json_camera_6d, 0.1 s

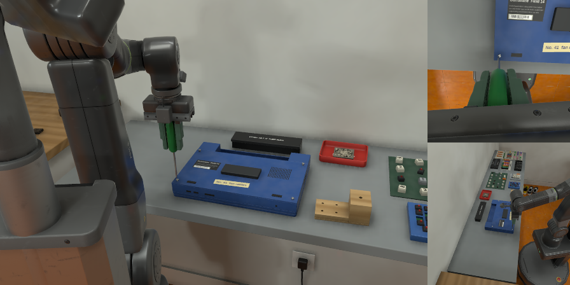R -100 3 993, 5 88 47, 98 5 -21, 24. Base. Camera 1438, -5 -88 -47
{"arm": {"position": [-0.100, 0.003, 0.993], "rotation": [0.207, -0.473, 0.856, 0.977, 0.054, -0.206], "gripper": 0.024}, "base": [0.000, 0.000, 0.000]}

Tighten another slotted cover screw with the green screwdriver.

{"arm": {"position": [-0.100, 0.003, 0.993], "rotation": [-0.293, -0.439, 0.850, 0.955, -0.182, 0.235], "gripper": 0.000}, "base": [0.000, 0.000, 0.000]}
